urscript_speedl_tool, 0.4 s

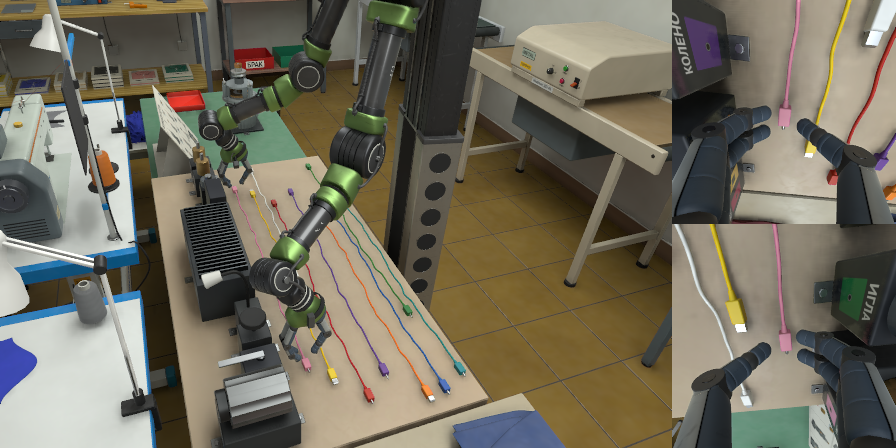R -313 920 1538, -5 100 7, -94 -2 -34, 27, tips 0 -23 145, 12 21 147, -12 21 147. L -35 921 797, 0 100 -9, 94 3 35, 27, tips 0 23 145, 12 -22 146, -12 -22 146. Base. Camera 1768, 2 58 82, 100 -4 0

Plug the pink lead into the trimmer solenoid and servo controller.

speedl(in_tool([0.002, 0.006, 0.059, 0.00, 0.00, 0.00]), a=5) # right
rq_move(221) # right
set_thumb([0.000, 0.013, -0.001]) # right
set_index([0.000, -0.012, 0.000]) # right
set_middle([0.000, -0.012, 0.000]) # right
speedl(in_tool([0.005, -0.003, 0.057, 0.00, 0.00, 0.00]), a=5) # left
rq_move(219) # left
set_thumb([0.000, -0.010, 0.000]) # left
set_index([0.000, 0.012, 0.000]) # left
set_middle([0.000, 0.012, 0.000]) # left
set_base([0.000, 0.000, 0.000])
